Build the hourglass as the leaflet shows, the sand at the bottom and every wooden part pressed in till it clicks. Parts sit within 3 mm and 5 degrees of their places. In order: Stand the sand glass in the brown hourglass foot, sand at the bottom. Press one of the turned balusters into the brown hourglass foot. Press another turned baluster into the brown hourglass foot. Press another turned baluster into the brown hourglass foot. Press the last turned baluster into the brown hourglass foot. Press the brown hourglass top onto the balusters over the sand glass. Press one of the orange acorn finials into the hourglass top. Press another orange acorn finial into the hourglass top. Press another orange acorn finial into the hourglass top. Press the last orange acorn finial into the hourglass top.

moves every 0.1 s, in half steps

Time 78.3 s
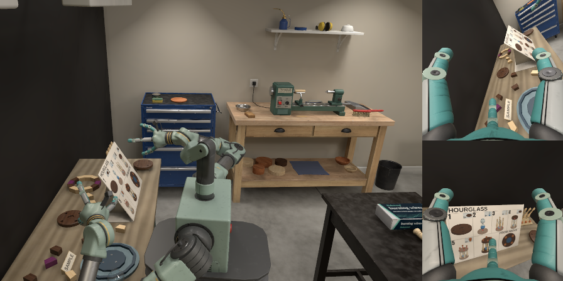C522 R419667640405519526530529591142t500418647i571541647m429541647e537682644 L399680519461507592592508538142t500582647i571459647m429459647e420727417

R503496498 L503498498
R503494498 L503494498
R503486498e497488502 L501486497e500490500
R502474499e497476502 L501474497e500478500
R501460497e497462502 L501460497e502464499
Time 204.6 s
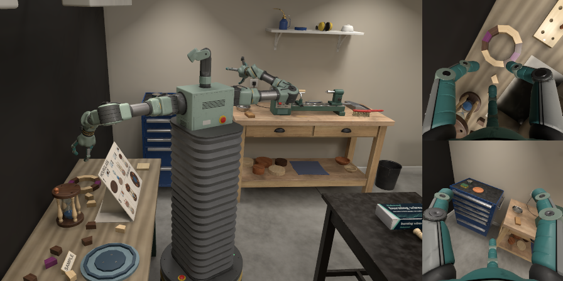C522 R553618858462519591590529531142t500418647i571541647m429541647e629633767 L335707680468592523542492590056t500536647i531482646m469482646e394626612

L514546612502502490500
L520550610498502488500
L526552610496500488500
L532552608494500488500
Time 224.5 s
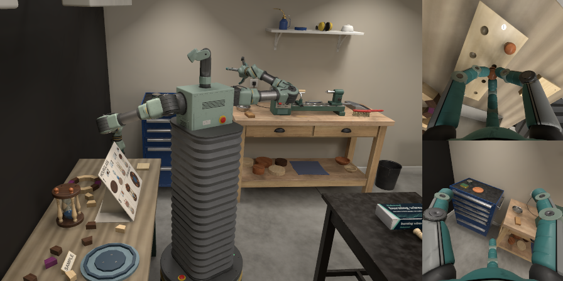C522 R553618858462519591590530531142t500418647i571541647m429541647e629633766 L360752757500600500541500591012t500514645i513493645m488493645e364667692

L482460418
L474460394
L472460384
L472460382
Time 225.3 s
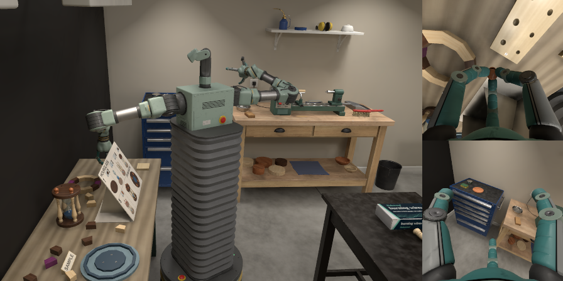C522 R553618858462519591590529531142t500418647i571541647m429541647e629633766 L350738717500600500541500591012t500514645i513493645m488493645e364650657

L474460380
L474458382
L474458382
L476460382
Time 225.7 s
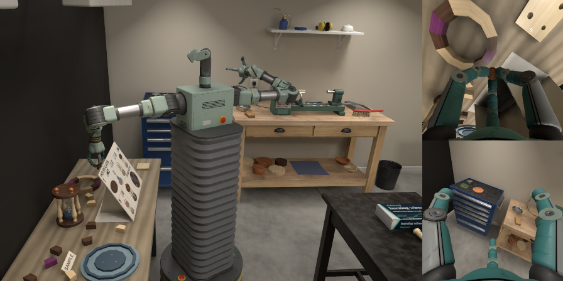C522 R553618858462519591590529531142t500418647i571541647m429541647e629633767 L345731696500600500541500591012t500514645i513493645m488493645e369640641

L476460382
L474460382
L474460380
L474460380
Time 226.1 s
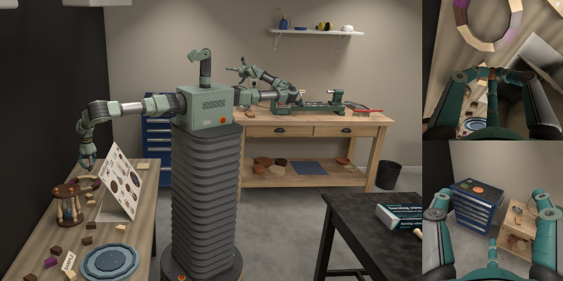C522 R553618858462519591590529531142t500418647i571541647m429541647e629633767 L340724675500600500541500591012t500514645i513493645m488493645e377629629

L476460380
L476462382e542464458
L476464380e540472462
L474466380
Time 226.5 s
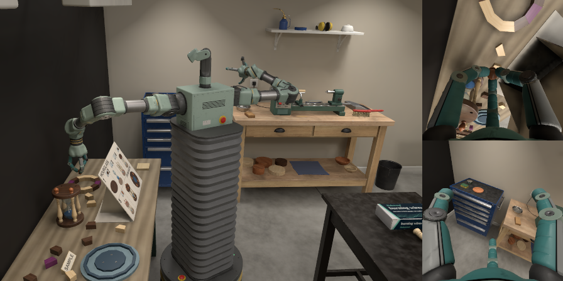C522 R553618858462519591590529531142t500418647i571541647m429541647e629633767 L335718653500600500541500591012t500514645i513493645m488493645e384622621

L474466378t500477486m530517474
L474468380
L474470380
L476472384
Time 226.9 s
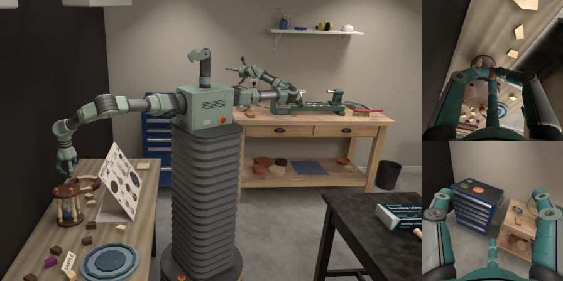C522 R553618858462519591590529531142t500418647i571541647m429541647e629633767 L330712632500600500541500591012t500514645i513493645m488493645e389619618

L478474392
L482486414
L488498440
L494504470
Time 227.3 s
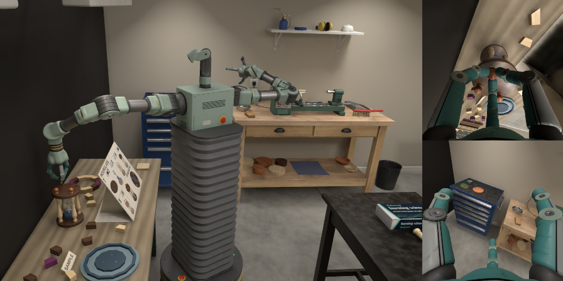C522 R553618857462519591590529531142t500418647i571541647m429541647e629633767 L327711617500600501541499591012t500514645i513493645m488493645e390620617

L498500488
hold
hold
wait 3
L504498500
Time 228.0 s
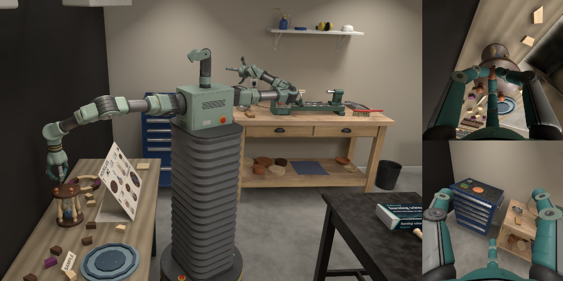C522 R553618858462519591590529531142t500418647i571541647m429541647e629633767 L327711616500600500541500591012t500514645i513493645m488493645e389620617

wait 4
Lt500478487m530516475
hold
hold
L502506502
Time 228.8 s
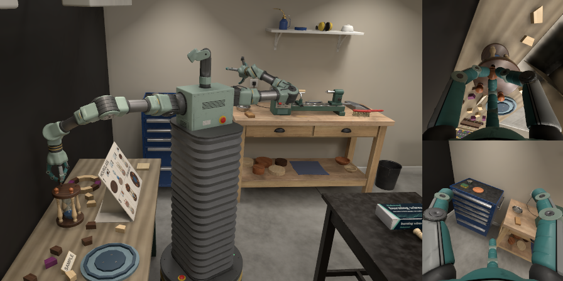C522 R553618858462519591590529531142t500418647i571541647m429541647e629633767 L327711616500600500541500591012t500514645i513493645m488493645e389620617

L502514502
L502518502e500516498
L502516498e500514498
hold
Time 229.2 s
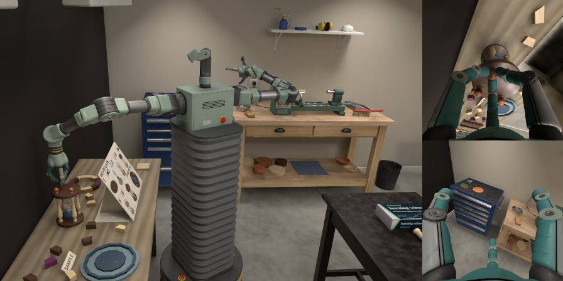C522 R553618858462519591590529531142t500418647i571541647m429541647e629633767 L327714617500600500541500591012t500514645i513493645m488493645e389622617

hold
hold
hold
L502498500
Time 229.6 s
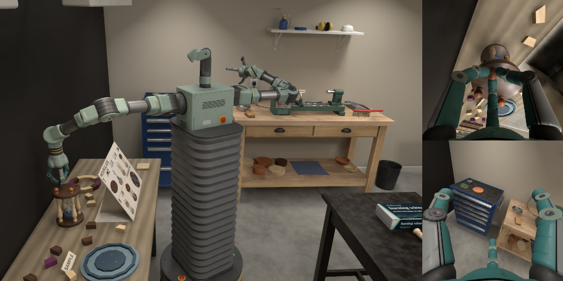C522 R553618857462519591590529531142t500418647i571541647m429541647e629633767 L327715616500600500541500591012t500514645i513493645m488493645e389622617

L502500500t500474483i465519469m534519469
L502508500t500469477i461522459m538522460
L502518500t500468476i460522458m539522458
L502526500
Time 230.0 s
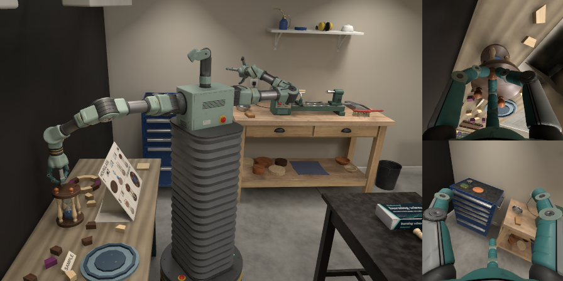C522 R553618858462519591590529531142t500418647i571541647m429541647e629633767 L327715616500600500541500591012t500513644i513493644m488493644e389623617

L500534500
L500534500t500467475i461522460m538523460
hold
hold
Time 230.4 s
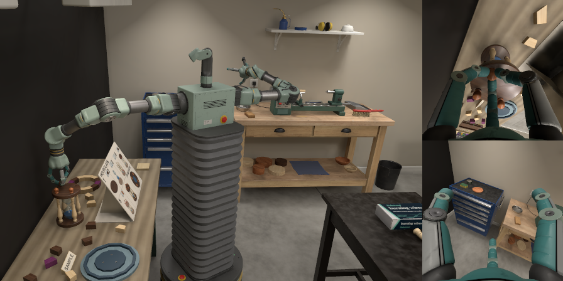C522 R555619858462519591590530531142t500418647i571541647m429541647e629633767 L327716617499600500541501591011t500512643i513493644m489492644e388624618

hold
hold
L498518500
L498506500
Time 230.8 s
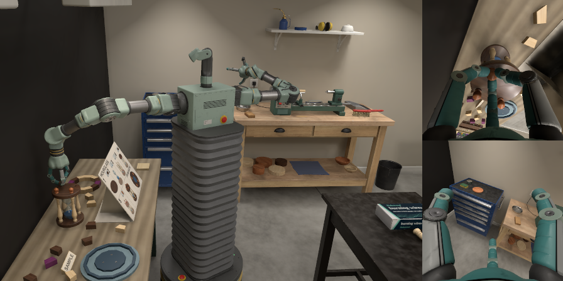C522 R554618858462519591590530531142t500418647i571541647m429541647e629633767 L327716617499600500541500591011t500512644i513493644m489492643e388624618

L500500500
L500494500
hold
hold
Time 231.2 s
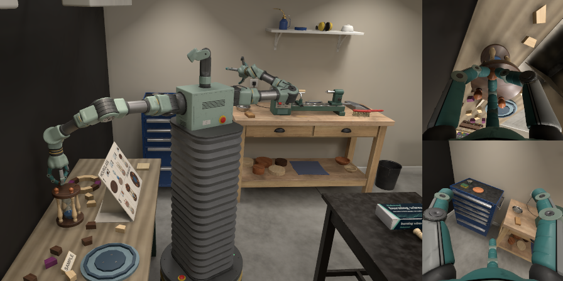C522 R553618857462519591590529531142t500418647i571541647m429541647e629633767 L327715617500600500541500591011t500513644i513493644m488493644e389623617

hold
Lt500474483i468518473m532518473
Lt500491495i487507493m513507493
L502498500t500501500i500500501m500500501
L502496500t500502500i501499500m499499500
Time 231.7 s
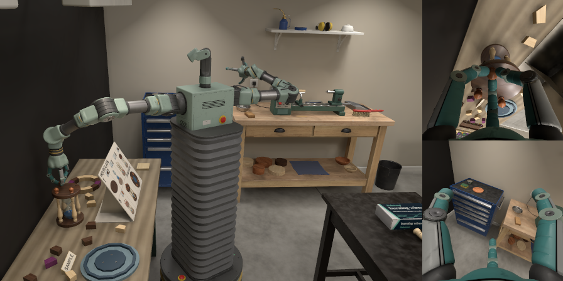C522 R553618858462519591590529531142t500418647i571541647m429541647e629633767 L327715616500600500541500591015t500515645i514493645m487492645e388622617

L502482500t500503500i502499500m498499500
L504466504t500503499i503498499m497498499
L508452526504500506500t500514501i512493500m488493500
L518448554508500514500t500517502i515491501m484491501
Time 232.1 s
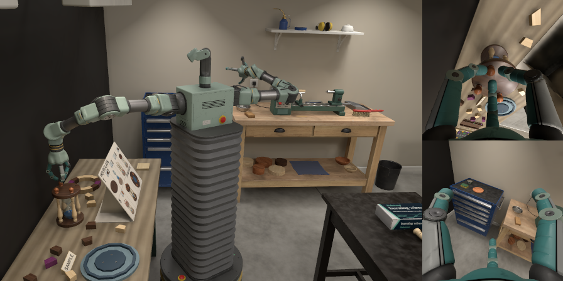C522 R553618857463519591590529531142t500418647i571541647m429541647e629633767 L327710619498600501541500591031t500523645i521489645m480488645e390620616

L526456584512500520500t500515502m486492502e554466466
L532464604514500524500i507495501e554474466
L532472616516500526500t500504501
L532474620518500526500t500502500
